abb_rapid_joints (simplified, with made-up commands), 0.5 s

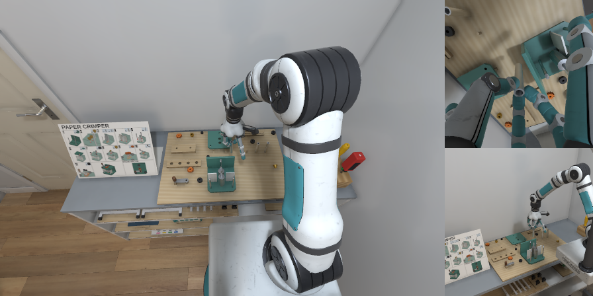R joints -13 26 110 0 44 -85, 549 114 222, 1 0 -100, -15 99 0, 10, tips 0 -12 146, 94 -30 144, 8 11 146, -8 11 146, -99 -32 141. Torso joints 768. Base. Camera 16 184 905, 59 -3 -81, -5 -100 0
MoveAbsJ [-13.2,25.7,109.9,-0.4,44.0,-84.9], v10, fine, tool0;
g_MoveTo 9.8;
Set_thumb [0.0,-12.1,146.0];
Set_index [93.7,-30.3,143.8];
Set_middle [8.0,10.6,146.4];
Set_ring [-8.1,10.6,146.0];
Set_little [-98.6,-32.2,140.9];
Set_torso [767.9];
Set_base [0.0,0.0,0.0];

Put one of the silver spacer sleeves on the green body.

MoveAbsJ [-20.5,21.5,114.4,0.1,43.9,-89.9], v150, fine, tool0;
g_MoveTo 0.0;
Set_thumb [0.0,1.3,138.1];
Set_index [92.0,-30.3,144.3];
Set_middle [0.5,0.8,139.4];
Set_ring [-0.6,0.3,139.0];
Set_little [-100.6,-32.5,139.8];
Set_base [0.1,0.0,0.0];
